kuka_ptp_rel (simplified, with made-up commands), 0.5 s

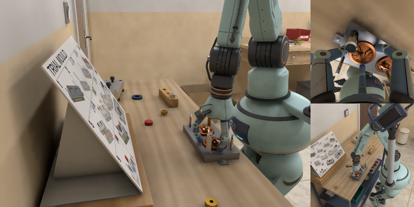R joints -40 18 132 -18 26 146, 253 215 37, 1 -6 -100, 1 -100 6, 68, tips 0 -40 145, 37 22 146, -37 22 147. Torso joints 270. Base. Camera 562 871 428, -17 -92 -36, -98 18 0

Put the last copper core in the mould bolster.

PTP_REL {A1 0.59, A2 -4.96, A3 0.00, A4 3.46, A5 4.23, A6 -2.28}
GRIP(142.1)
SET_thumb({thumb_x 0.0, thumb_y -50.2, thumb_z -4.1})
SET_index({index_x 32.4, index_y 18.7, index_z 0.2})
SET_middle({middle_x -33.4, middle_y 18.8, middle_z 0.3})
